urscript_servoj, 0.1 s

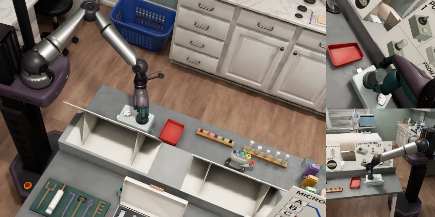R joints -66 74 -66 95 -142 -43 -114, 551 94 985, 0 1 -100, 41 -91 0, 49, tips 17 11 124, 24 74 125, 6 76 125, -10 43 56, -22 42 51. Torso joints 829. Base. Camera 799 -988 2514, -8 59 -80, 96 27 10
servoj([-1.1604, 1.2968, -1.1509, 1.6657, -2.4697, -0.7513, -1.9875])
rq_move(124)
set_thumb([0.017, 0.011, 0.124])
set_index([0.024, 0.074, 0.125])
set_middle([0.006, 0.076, 0.125])
set_ring([-0.010, 0.043, 0.056])
set_little([-0.022, 0.042, 0.051])
set_torso([0.829])
set_base([0.000, 0.000, 0.0000])

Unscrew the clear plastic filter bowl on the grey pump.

servoj([-1.1596, 1.3378, -1.1804, 1.6155, -2.4730, -0.8726, -1.8649])
rq_move(95)
set_thumb([0.016, 0.005, 0.123])
set_index([0.024, 0.083, 0.125])
set_middle([0.006, 0.085, 0.125])
set_ring([-0.010, 0.043, 0.057])
set_little([-0.022, 0.041, 0.053])
set_base([0.000, 0.000, 0.0001])
